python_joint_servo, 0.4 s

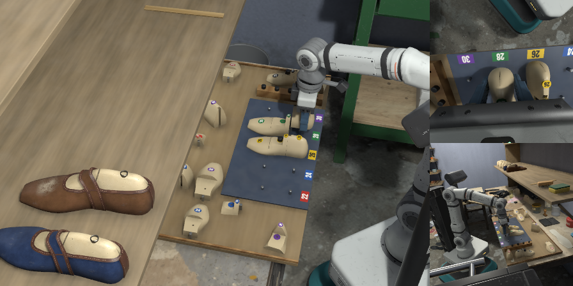R joints -25 -3 112 0 71 -26, 404 158 71, 0 0 -100, -77 64 0, 44. Torso joints 38. Base. Camera -676 995 1293, 64 -33 -70, -46 -89 0
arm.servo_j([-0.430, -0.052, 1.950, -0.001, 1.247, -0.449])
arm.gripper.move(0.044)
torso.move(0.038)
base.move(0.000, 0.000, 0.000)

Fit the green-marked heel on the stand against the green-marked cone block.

arm.servo_j([-0.429, -0.032, 1.989, 0.008, 1.188, -0.436])
arm.gripper.move(0.034)
